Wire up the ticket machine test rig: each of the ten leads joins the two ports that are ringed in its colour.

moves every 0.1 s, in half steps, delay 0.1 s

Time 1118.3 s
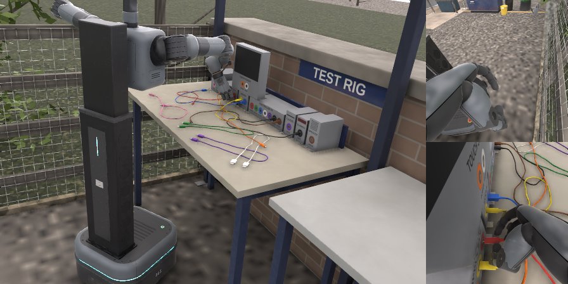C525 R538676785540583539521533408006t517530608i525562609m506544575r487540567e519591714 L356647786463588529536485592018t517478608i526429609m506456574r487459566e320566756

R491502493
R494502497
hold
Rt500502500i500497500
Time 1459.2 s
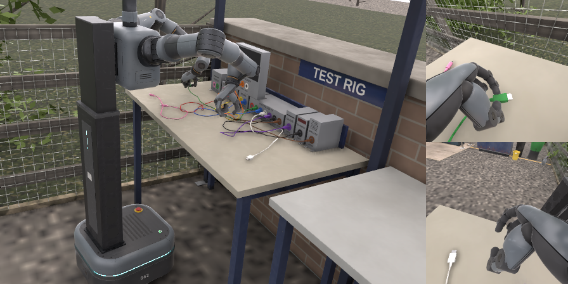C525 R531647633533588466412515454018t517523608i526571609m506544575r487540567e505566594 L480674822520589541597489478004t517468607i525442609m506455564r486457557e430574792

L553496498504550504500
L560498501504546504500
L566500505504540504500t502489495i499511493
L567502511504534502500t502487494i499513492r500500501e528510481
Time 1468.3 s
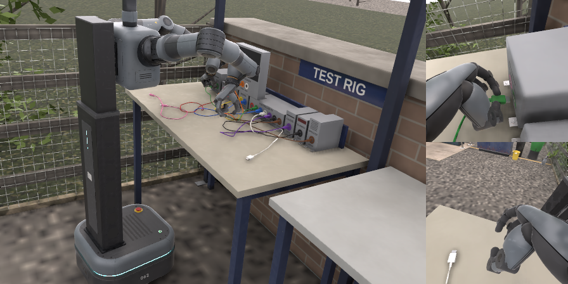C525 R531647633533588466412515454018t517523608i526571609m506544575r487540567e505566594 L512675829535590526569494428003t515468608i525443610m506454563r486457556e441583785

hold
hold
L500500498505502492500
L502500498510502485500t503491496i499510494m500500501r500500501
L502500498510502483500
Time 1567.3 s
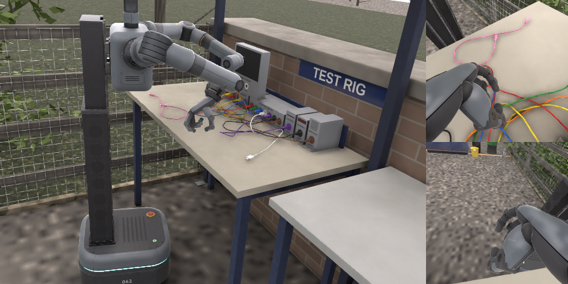C525 R501647585515588455401515496018t517523608i526571609m506544575r487540567e462566560 L515660748520583551590463524013t517474608i526433609m506456575r487460567e472587781

L413502509495444508500
L413504509495444506500
L415506509495444506500
L414508511495444506500
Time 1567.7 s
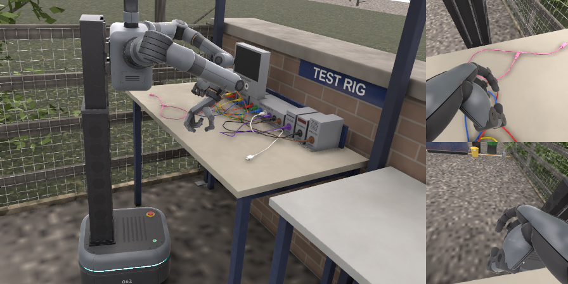C525 R501647585515588455401515496018t517523608i526571609m506544575r487540567e462566560 L493660750493585552571468563013t517474608i526433609m506456575r487460567e457587794

L416510511495444506500
L418512511494444503500
L420516511494444503500
L424520512494446503500
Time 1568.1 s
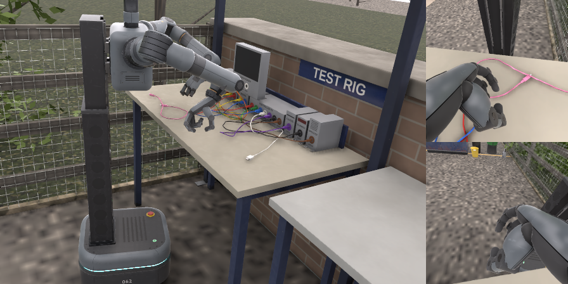C525 R501647585515588455401515496018t517523608i526571609m506544575r487540567e462566560 L474663752470586540539472588013t517474608i526433609m506456575r487460567e438585803

L428524510494446501500
L434530511494446499500
L447538510494452499500
L461544508496462502500
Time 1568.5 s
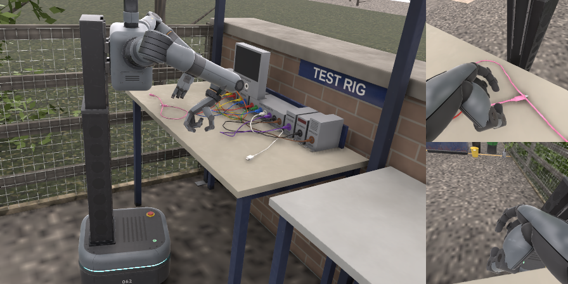C525 R501647585515588455401515496018t517523608i526571609m506544575r487540567e462566560 L459670753457588522501476597013t517474608i526433609m506456575r487460567e420581806

L477544504498478502500
L492536501498490500500
L498520500
hold
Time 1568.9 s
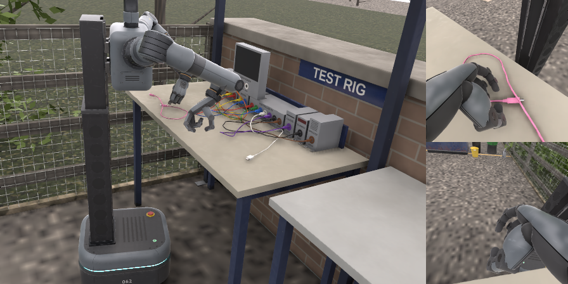C525 R501647585515588455401515496018t517523608i526571609m506544575r487540567e462566560 L456677753455588516491478597013t517474608i526433609m506456575r487460567e417582806

L500500500
hold
L500500500
L496502502
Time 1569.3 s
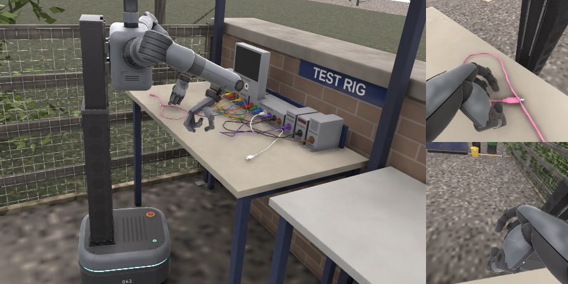C525 R501647585515588455401515496018t517523608i526571609m506544575r487540567e462566560 L456677753455588516491478597013t517474608i526433609m506456575r487460567e417582806

L492502501
L490502501
L488504501
L488504499
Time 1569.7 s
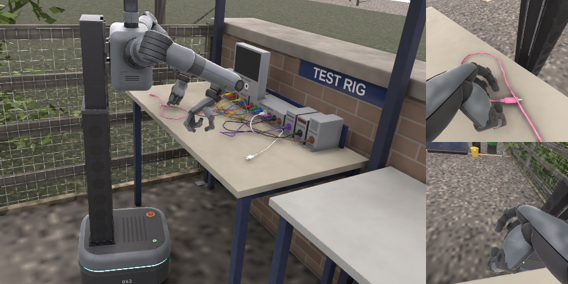C525 R501647585515588455401515496018t517523608i526571609m506544575r487540567e462566560 L454678754455588516491478597013t517474608i526433609m506456575r487460567e416582806

L490504499500498498500
L492506499
L490506499
L492506499500498500500
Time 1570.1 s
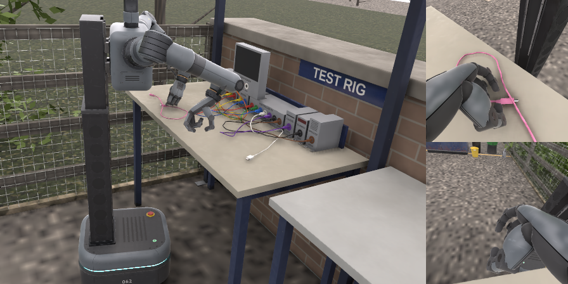C525 R501647585515588455401515496018t517523608i526571609m506544575r487540567e462566560 L452679753456588516490478597013t517474608i526433609m506456575r487460567e415581806

L492506501
L492508501
L492508501
L494508501
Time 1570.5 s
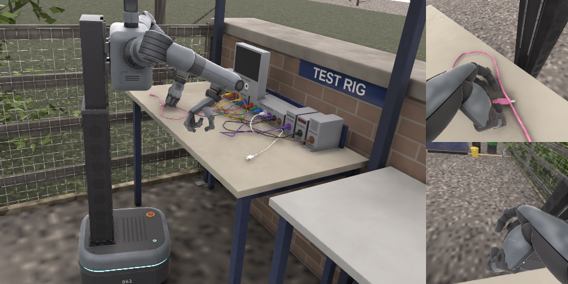C525 R501647585515588455401515496018t517523608i526571609m506544575r487540567e462566560 L450681753455588515489478597013t517474608i526433609m506456575r487460567e414582806

L496508502
L496508502
L496510502
L498510500
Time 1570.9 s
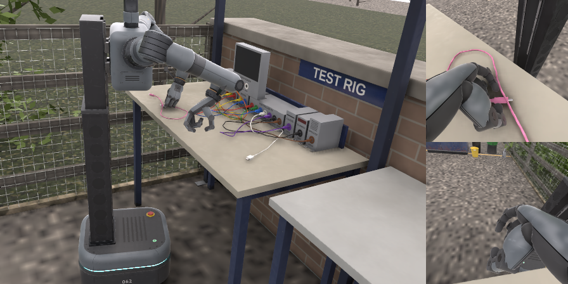C525 R501647585515588455401515496018t517523608i526571609m506544575r487540567e462566560 L449683754455588515489478597013t517474608i526433609m506456575r487460567e414582806

L500508500
L500508500
L500508500
L500498502
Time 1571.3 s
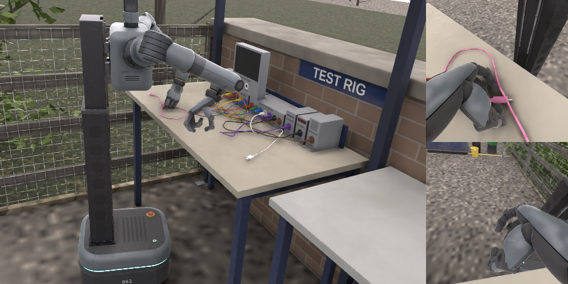C525 R501647584515588455401515496018t517523608i526571609m506544575r487540567e462566560 L449684753455588515489478597012t517474608i526435608m506456575r487460567e415583806

hold
hold
hold
hold
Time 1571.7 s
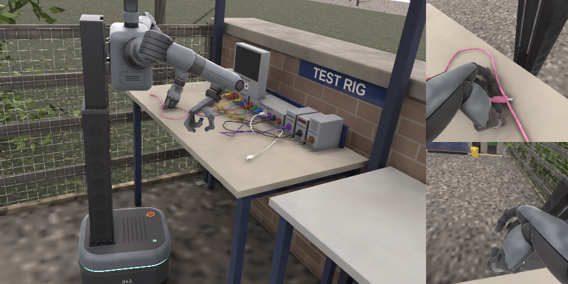C525 R501647585515588455401515496018t517523608i526571609m506544575r487540567e462566560 L449684754455588515489478597013t517474608i526433609m506456575r487460567e414583806

hold
hold
hold
L500504500
L498508500500498500500
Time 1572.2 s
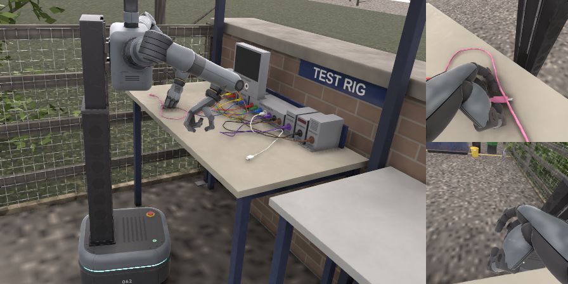C525 R501647585515588455401515496018t517523608i526571609m506544575r487540567e462566560 L449684754455588515489478597013t517474608i526433609m506456575r487460567e414583806

L500500500500500500500
hold
hold
hold
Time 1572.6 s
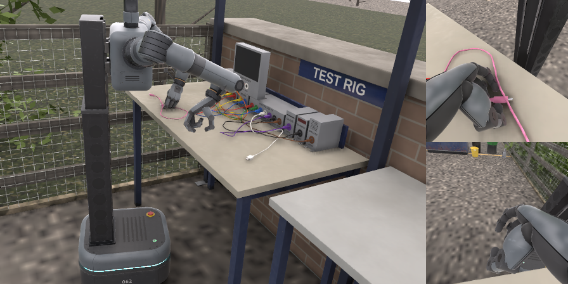C525 R501647585515588455401515496018t517523608i526571609m506544575r487540567e462566560 L449684754455588515489478597013t517474608i526433609m506456575r487460567e415583806

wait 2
L498500500502498500500t500499500
L498502500t500495499i499505500
L500506500
L500508502t500496500i500505500
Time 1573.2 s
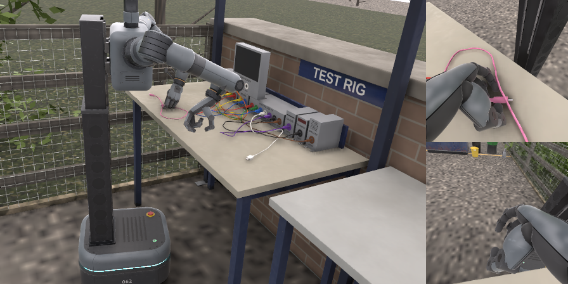C525 R501647585515588455401515496018t517523608i526571609m506544575r487540567e462566560 L449684753455588515488477597009t517471608i526436609m506456575r487460567e415583806

L500508502i500504500
L500510504i500504501
L500510504t500504500i500504501
Li500503501
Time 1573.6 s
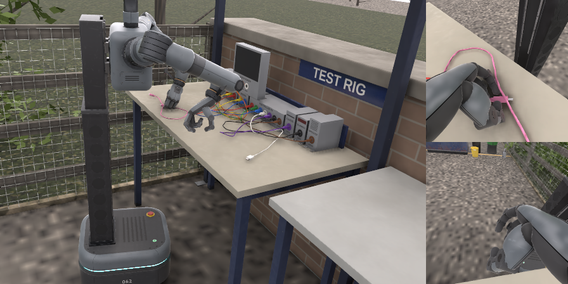C525 R501647584515588455401515496018t517523608i526571609m506544575r487540567e462566560 L449684753455588515488478597003t517469608i525442608m506456575r487460567e415583806

Lt500503500i500504501
Li500504501
Li500504501
L502500504i500504500
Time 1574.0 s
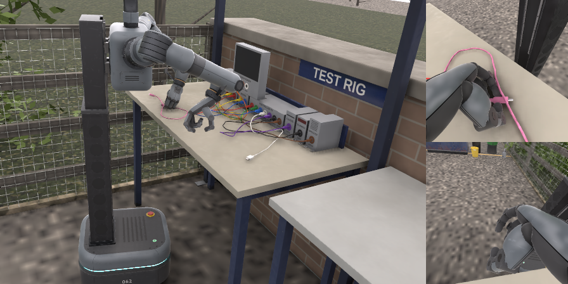C525 R501647584515588455401515496018t517523608i526571609m506544575r487540567e462566560 L449685753456588515488478597005t517472608i525446608m506456575r487461566e415583806

L506492503t500498500i500501500
L516490498t501494498i500503497m500500498r500499498
L525490495t501491497i500506496m500500497r500500497
L529490493t501494498i500505498m500500497r500500497
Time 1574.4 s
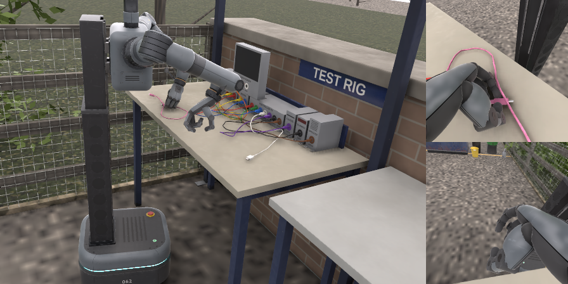C525 R501647585515588455401515496018t517523608i526571609m506544575r487540567e462566560 L452683753455588515488477597002t517471608i524448609m506456574r487460566e416584806

L529488491t500496499m500500497r500500497
L525482495i500505498m500500497r500500497
L521478496m500500497r500500497
L515478496m500500497r500500497
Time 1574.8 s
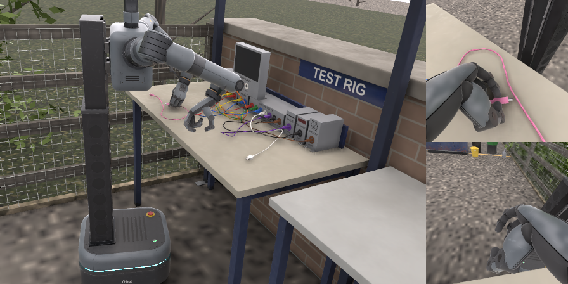C525 R501647585515588455401515496018t517523608i526571609m506544575r487540567e462566560 L457680752455588515488477597002t517470608i524448610m506456570r487460562e419585806

L508480497
L504488498t501496498m500500497r500499498
hold
hold
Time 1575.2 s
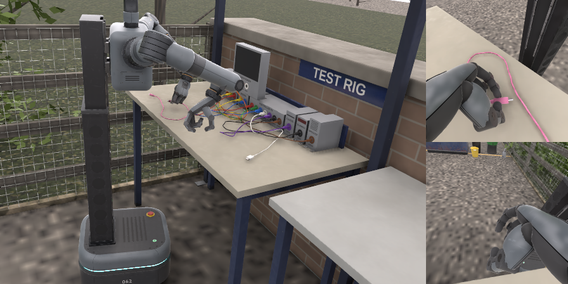C525 R501647585515588455401515496018t517523608i526571609m506544575r487540567e462566560 L459676751455588516488477597002t517470608i524448610m506456566r487459559e419584806

hold
L500508500
L500516500
L498522500
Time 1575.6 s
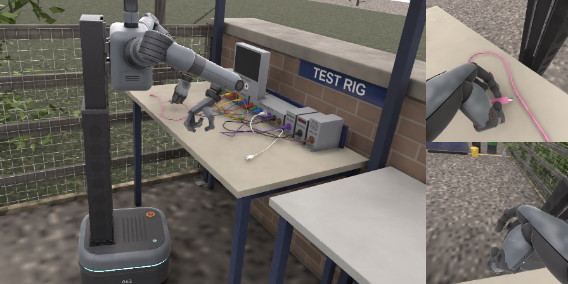C525 R501647585515588455401515496018t517523608i526571609m506544575r487540567e462566560 L459677751455588516488477597002t517470608i524448610m506456566r487459559e419584806

L498524500
L500522502
L500516500
L500510500
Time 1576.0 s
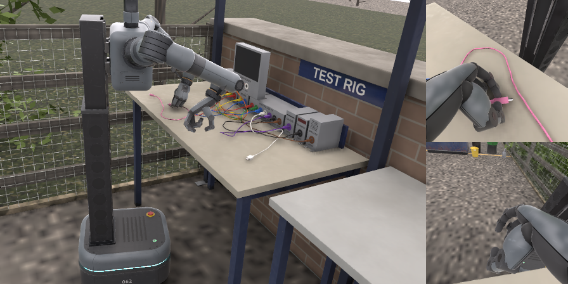C525 R501647585515588455401515496018t517523608i526571609m506544575r487540567e462566560 L459682751455588515488477597002t517470608i524448610m506456566r487459559e421587806

L500506500t501497499i500503498r500499500
L500502502t500499499i500501499
Lt500501500i500499500r500501500
L502500504t500502500i500499500r500501500
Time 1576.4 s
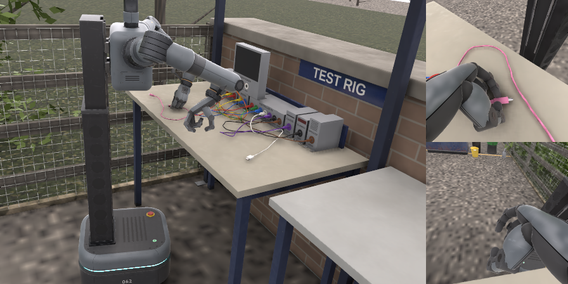C525 R501647585515588455401515496018t517523608i526571609m506544575r487540567e462566560 L459684752455588516488477597002t517470608i524448610m506456566r487458558e421588806

Lt500503500i500498500
L500500502t500504500i501493500m500500502r500500502
Lt500508501i501486499m500500505r500501505
Lt500504500i501489499m500500506r500501506
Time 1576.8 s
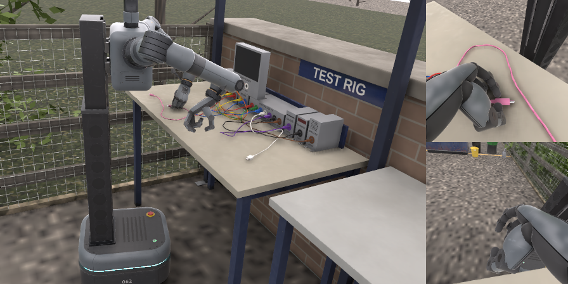C525 R501647585515588455401515496018t517523608i526571609m506544575r487540567e462566560 L459684752455588515488477597008t517474608i525443610m506456567r487459560e421587806

Lt500500499m500500506r500500505
Lt500496499m500500504r500500503
Lm500500503r500500502
hold
